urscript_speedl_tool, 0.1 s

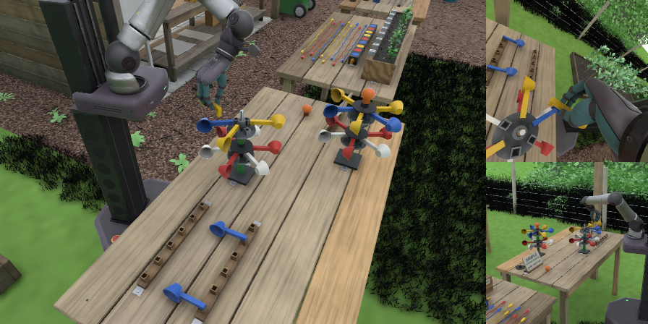R -79 526 865, 1 100 -3, -79 -1 -61, 7, tips 15 35 124, 24 57 125, 6 57 125, -10 43 56, -22 42 51. Base. Camera 827, 1 66 75, 100 -2 0

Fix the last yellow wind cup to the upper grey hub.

speedl(in_tool([-0.038, -0.185, 0.075, -0.01, -0.01, 0.23]), a=5)
rq_move(255)
set_thumb([0.000, 0.000, 0.000])
set_index([0.000, 0.000, 0.000])
set_middle([0.000, 0.000, 0.000])
set_ring([0.000, 0.000, 0.000])
set_little([0.000, 0.000, 0.000])
set_base([0.000, 0.000, 0.00])
